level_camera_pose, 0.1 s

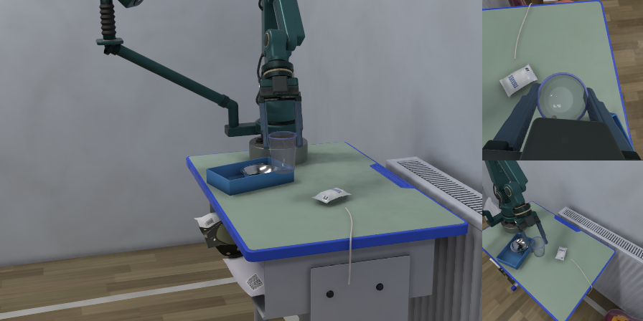R 77 409 1497, 3 86 -52, -100 1 -4, 59. Camera 532, -1 29 96, 100 3 0
R519602624503586448400501496059

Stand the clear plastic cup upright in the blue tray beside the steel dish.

R503602635498586449400500505054
